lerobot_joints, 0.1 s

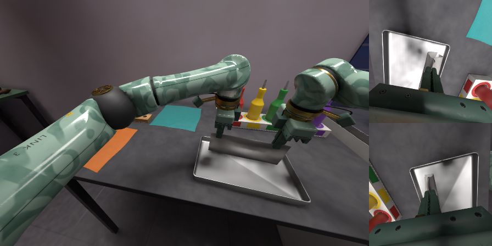R joints 124 43 -97 98 -118 109 112, 572 -221 949, 12 -1 -99, -99 6 -12, 2. L joints 114 0 -83 66 130 -120 14, 586 -38 952, 10 0 -99, 99 -5 10, 3. Torso joints 184. Base. Camera 226 17 1234, 81 16 -57, 20 -98 0
{"right_j1.pos": 123.7, "right_j2.pos": 43.3, "right_j3.pos": -97.0, "right_j4.pos": 97.9, "right_j5.pos": -117.9, "right_j6.pos": 109.2, "right_j7.pos": 112.1, "right_grip.pos": 2, "left_j1.pos": 114.5, "left_j2.pos": 0.1, "left_j3.pos": -83.4, "left_j4.pos": 66.3, "left_j5.pos": 130.3, "left_j6.pos": -119.6, "left_j7.pos": 13.9, "left_grip.pos": 2, "t1.pos": 184.4, "forward.pos": 0.0, "left.pos": 0.0, "turn_left.pos": 0.0}

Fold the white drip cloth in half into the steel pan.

{"right_j1.pos": 122.4, "right_j2.pos": 46.2, "right_j3.pos": -96.3, "right_j4.pos": 104.7, "right_j5.pos": -120.5, "right_j6.pos": 106.8, "right_j7.pos": 117.4, "right_grip.pos": 1, "left_j1.pos": 113.7, "left_j2.pos": 2.5, "left_j3.pos": -84.4, "left_j4.pos": 74.2, "left_j5.pos": 126.7, "left_j6.pos": -116.8, "left_j7.pos": 17.6, "left_grip.pos": 5, "t1.pos": 184.4, "forward.pos": 0.0, "left.pos": 0.2, "turn_left.pos": 0.0}
